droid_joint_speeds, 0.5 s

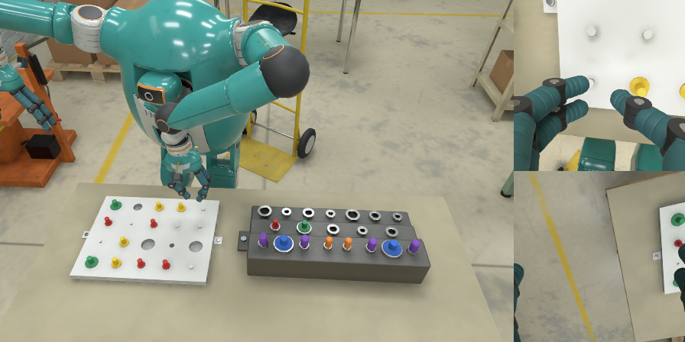R joints 95 93 -61 127 113 -95 -31, 340 -285 276, 0 0 -100, 0 100 0, 126, tips 0 -75 146, 12 74 147, -12 74 147. L joints 113 52 -108 132 -94 66 20, 324 132 89, 5 12 -99, 17 -98 -11, 18, tips 0 18 146, 12 -17 147, -12 -17 146. Torso joints 469. Base. Camera 960 456 830, -71 -17 -69, -23 97 0

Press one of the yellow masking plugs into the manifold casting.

[0.00, 0.00, 0.00, 0.00, 0.00, 0.00, 0.00, 0.00, 0.000, 0.000, 0.000, 0.000, 0.000, 0.000, 0.000, 0.000, 0.000, -0.02, -0.29, 0.09, -0.14, 0.04, 0.01, 0.16, 0.85, 0.000, 0.000, 0.000, 0.000, 0.000, 0.000, 0.000, 0.000, 0.000, 0.000, 0.000, 0.000, 0.000]
